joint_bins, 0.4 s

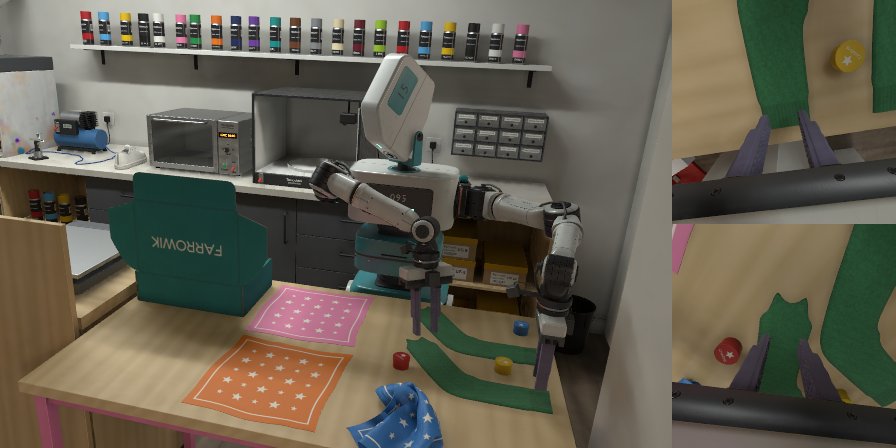R joints 110 -11 -111 76 -71 65 -134, 446 139 62, 14 10 -99, -58 81 0, 40. L joints 101 44 -109 56 -78 85 -80, 583 409 62, 1 0 -100, -100 0 -1, 41. Torso joints 318. Base. Camera 1704 224 747, -92 -24 -32, -27 96 4

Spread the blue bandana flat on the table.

120 123 121 127 120 120 135 80 118 129 128 130 126 118 131 81 128 128 128 128
